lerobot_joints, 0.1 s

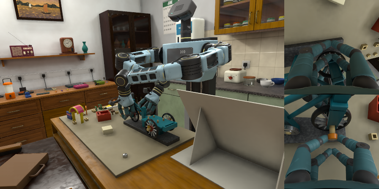R joints 88 11 -117 124 -137 98 31, 385 -43 63, 63 -18 -75, -8 -98 17, 15, tips 18 -13 130, 19 18 131, -19 6 130, -19 -4 130. L joints 81 9 -92 67 -80 77 -37, 484 -47 77, -18 -25 -95, -3 -97 26, 0, tips 19 6 130, 19 -7 130, -19 -6 130, -19 7 130. Torso joints 711. Base. Camera 979 729 404, -60 -77 -23, -78 62 -6
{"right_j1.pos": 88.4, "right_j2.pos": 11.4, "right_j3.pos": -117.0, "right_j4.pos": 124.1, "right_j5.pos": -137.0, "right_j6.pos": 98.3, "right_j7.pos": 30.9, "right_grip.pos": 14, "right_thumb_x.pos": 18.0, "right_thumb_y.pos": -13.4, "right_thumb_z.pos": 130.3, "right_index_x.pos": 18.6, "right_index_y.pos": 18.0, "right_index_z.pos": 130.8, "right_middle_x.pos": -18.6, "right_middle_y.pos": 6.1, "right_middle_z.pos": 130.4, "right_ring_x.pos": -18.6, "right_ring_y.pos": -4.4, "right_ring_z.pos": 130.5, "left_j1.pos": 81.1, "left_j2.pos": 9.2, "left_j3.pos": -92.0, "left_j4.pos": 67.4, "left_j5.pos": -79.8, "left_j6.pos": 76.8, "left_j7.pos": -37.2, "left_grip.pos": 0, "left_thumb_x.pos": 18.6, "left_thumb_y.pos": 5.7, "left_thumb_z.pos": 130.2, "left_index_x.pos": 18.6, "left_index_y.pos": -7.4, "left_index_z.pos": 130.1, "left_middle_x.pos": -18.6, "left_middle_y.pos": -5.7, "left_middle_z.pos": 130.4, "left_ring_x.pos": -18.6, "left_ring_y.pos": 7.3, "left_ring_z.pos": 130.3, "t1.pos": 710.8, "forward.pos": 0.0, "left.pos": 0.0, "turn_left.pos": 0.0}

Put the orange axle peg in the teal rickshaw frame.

{"right_j1.pos": 88.8, "right_j2.pos": 11.9, "right_j3.pos": -116.9, "right_j4.pos": 123.1, "right_j5.pos": -137.0, "right_j6.pos": 97.1, "right_j7.pos": 29.6, "right_grip.pos": 0, "right_thumb_x.pos": 18.2, "right_thumb_y.pos": -1.8, "right_thumb_z.pos": 125.5, "right_index_x.pos": 18.6, "right_index_y.pos": -2.9, "right_index_z.pos": 121.8, "right_middle_x.pos": -18.6, "right_middle_y.pos": -11.9, "right_middle_z.pos": 120.4, "right_ring_x.pos": -18.6, "right_ring_y.pos": 13.5, "right_ring_z.pos": 119.8, "left_j1.pos": 81.1, "left_j2.pos": 9.3, "left_j3.pos": -92.0, "left_j4.pos": 67.7, "left_j5.pos": -79.8, "left_j6.pos": 76.8, "left_j7.pos": -37.1, "left_grip.pos": 0, "left_thumb_x.pos": 18.6, "left_thumb_y.pos": 3.5, "left_thumb_z.pos": 130.1, "left_index_x.pos": 18.6, "left_index_y.pos": -4.2, "left_index_z.pos": 128.9, "left_middle_x.pos": -18.6, "left_middle_y.pos": -2.5, "left_middle_z.pos": 129.0, "left_ring_x.pos": -18.6, "left_ring_y.pos": 4.3, "left_ring_z.pos": 129.0, "t1.pos": 710.8, "forward.pos": 0.0, "left.pos": 0.3, "turn_left.pos": 0.0}
